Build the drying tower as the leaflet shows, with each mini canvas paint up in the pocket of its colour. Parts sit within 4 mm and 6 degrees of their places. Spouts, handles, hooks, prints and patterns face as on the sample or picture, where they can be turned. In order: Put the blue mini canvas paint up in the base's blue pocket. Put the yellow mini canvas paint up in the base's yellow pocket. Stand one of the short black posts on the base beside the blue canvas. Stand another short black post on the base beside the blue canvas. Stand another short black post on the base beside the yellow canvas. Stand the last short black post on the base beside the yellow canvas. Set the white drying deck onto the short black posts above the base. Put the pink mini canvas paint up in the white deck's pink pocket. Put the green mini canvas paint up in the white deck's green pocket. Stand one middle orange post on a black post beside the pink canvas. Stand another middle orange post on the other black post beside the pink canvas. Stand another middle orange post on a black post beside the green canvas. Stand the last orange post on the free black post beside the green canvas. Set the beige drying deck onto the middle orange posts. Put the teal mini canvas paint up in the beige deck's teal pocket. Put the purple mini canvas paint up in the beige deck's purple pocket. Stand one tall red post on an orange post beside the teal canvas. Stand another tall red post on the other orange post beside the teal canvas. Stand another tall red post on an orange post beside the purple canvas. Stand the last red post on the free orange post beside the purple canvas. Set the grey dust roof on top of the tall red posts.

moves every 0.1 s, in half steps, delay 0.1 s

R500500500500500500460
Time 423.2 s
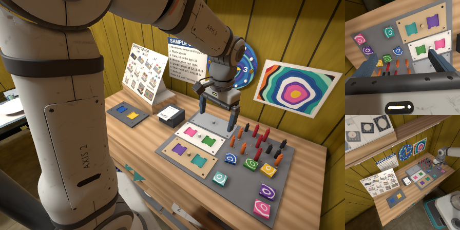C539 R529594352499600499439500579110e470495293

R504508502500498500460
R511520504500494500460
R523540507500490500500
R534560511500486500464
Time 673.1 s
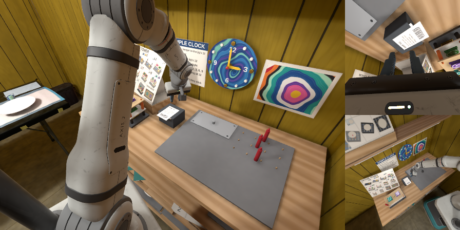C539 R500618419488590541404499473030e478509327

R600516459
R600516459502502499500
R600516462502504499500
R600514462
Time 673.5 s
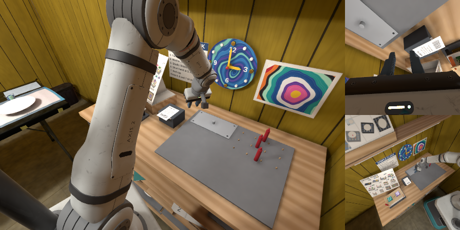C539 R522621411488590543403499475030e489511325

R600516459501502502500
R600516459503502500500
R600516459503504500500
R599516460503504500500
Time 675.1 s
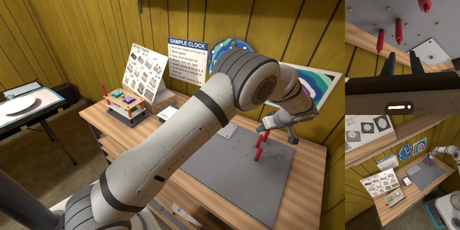C539 R594637382489587549402499481030e529537317

hold
R500500500
hold
R500500500
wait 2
R500516500
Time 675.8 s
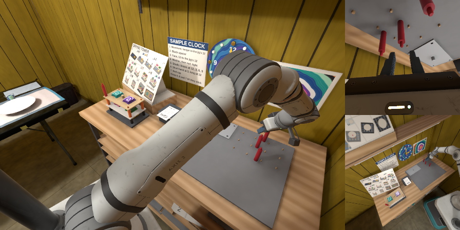C539 R594637382490587549402499482030e530538317

R500534500502502499500
R500548500
R502550499
R500546500
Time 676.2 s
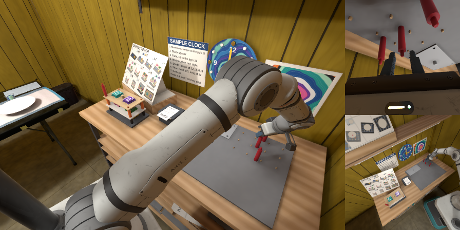C539 R594646382491586549402499483030e532542318

R500536500
R499524498
R499514498
hold
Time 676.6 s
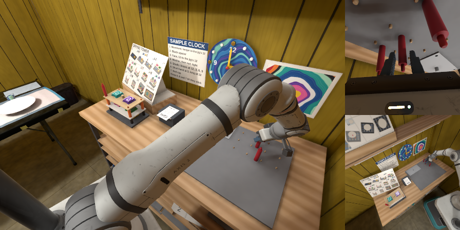C539 R594652382491586550402499483030e534545319

hold
R500498500500500500470
hold
hold
hold
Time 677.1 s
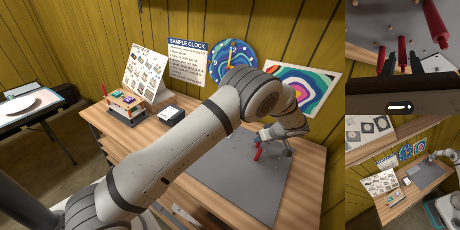C539 R594652382491586550402499483021e534545319

hold
hold
hold
hold
R498484501
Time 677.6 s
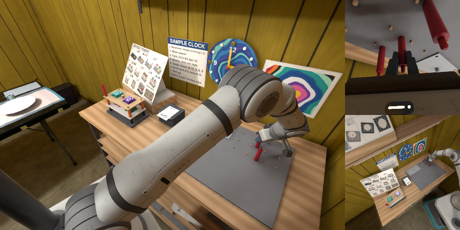C539 R594652382491586550402499483016e534545319

R494468502
R471456515
R446454528
R424458540
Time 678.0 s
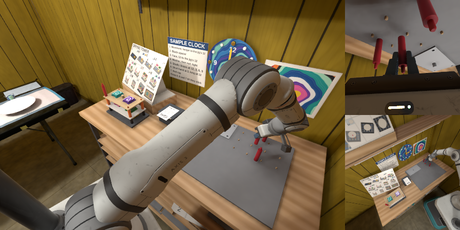C539 R588644385491586550401499483016e528538319

R412464547
R407470550
R407474550
R406476549
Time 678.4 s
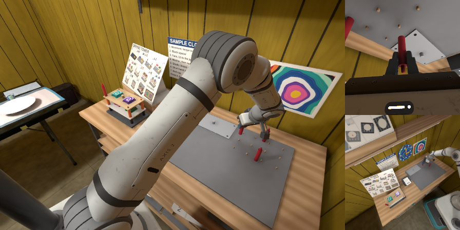C539 R569638395491587549401500483016e517528323

R406476549
R404478550500498500500
R404480550
R404480550
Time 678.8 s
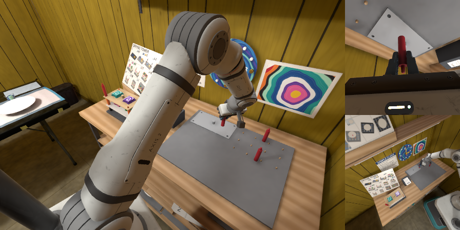C539 R549633406491587549402500482016e505521327

R407480550
R406480552
R404482550
R404482550
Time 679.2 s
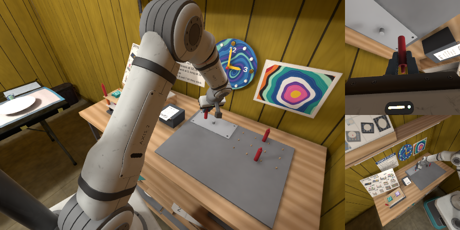C539 R529629417491587549402500482016e493517331

R404482550
R404480550
R406480549
R404482550
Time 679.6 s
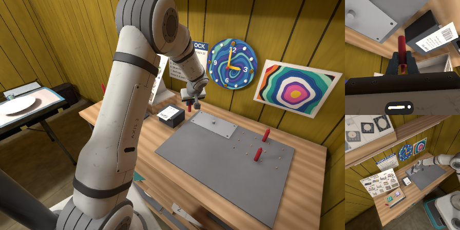C539 R508625427491587549402500482016e482514334

R406482552
R406482552
R404482550501498502500
R404482550
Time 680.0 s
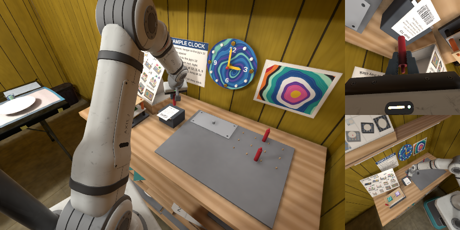C539 R488622438491587549402500482016e473514338

R404482550
R404482550
R404482550
R406480549
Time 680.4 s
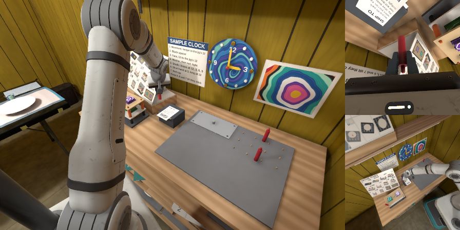C539 R468618449490587549402500481016e463516343

R406482549
R404482550
R404482550
R404484550
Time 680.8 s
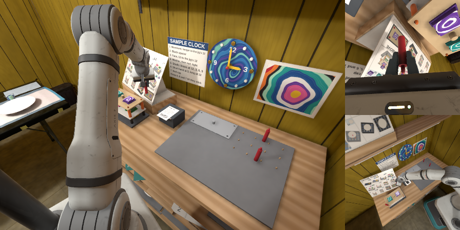C539 R447614460491587549402500481016e454521348

R404482550
R404484550
R404484550
R404484550
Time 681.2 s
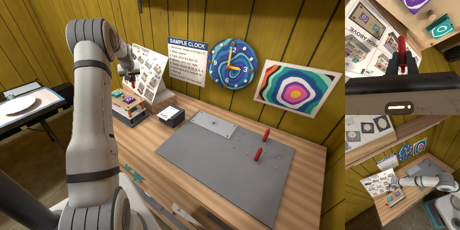C539 R427611470491587549402500482016e445529355

R406486549500498500500
R415488544
R424492540
R441498532
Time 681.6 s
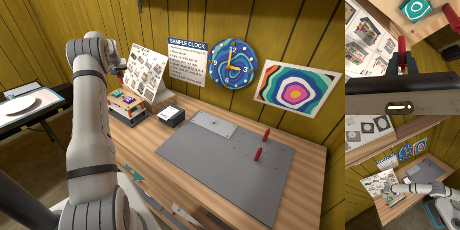C539 R409609480491587548402500481016e435542362

R456506522
R477510513
R492512503
R500508500
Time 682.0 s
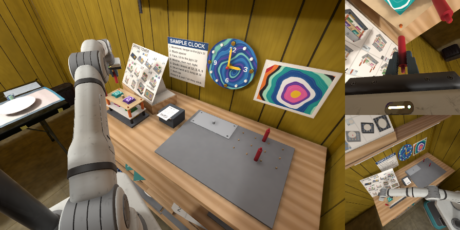C539 R402611483491587548402500481016e432549365

R502504499
hold
hold
hold
R501510502
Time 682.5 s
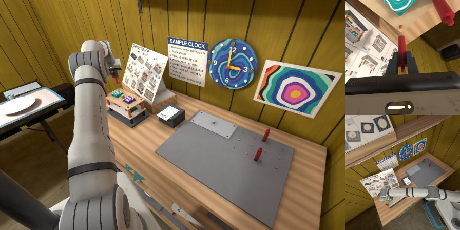C539 R403611483490587549402500481016e432548365

R501520502501500502500
R500528500
R500528500
R500526500
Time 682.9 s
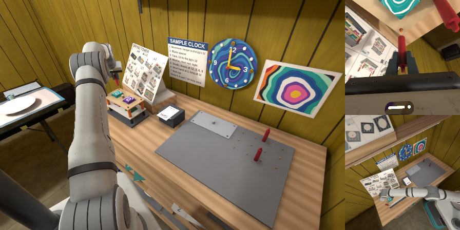C539 R403616483490587549402499481016e432549366

R500522500
R500514500
R499512498
R500512500
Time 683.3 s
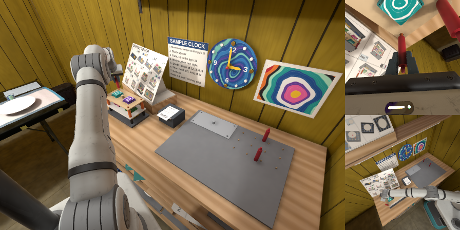C539 R403620483490587549402499481016e432551366

R502512499
R502512499
R502516499
R500518500
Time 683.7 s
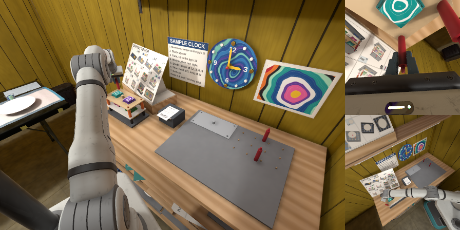C539 R403621483490586550402499481016e432551366

R500522500
R500526500
R500528500
R500530500
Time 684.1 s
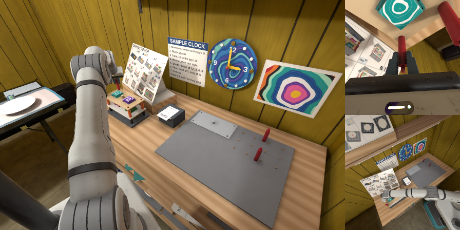C539 R403622483490586550402499481016e432551367

R500534500
R500540500
R500544500
R500550500
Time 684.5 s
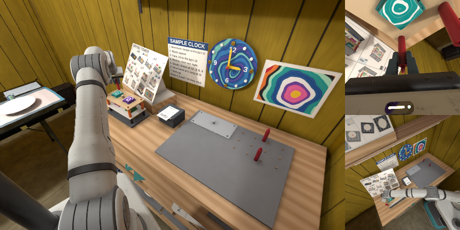C539 R403622483489585551402499481016e432551367

R500554500
R500558500
R500560500
hold
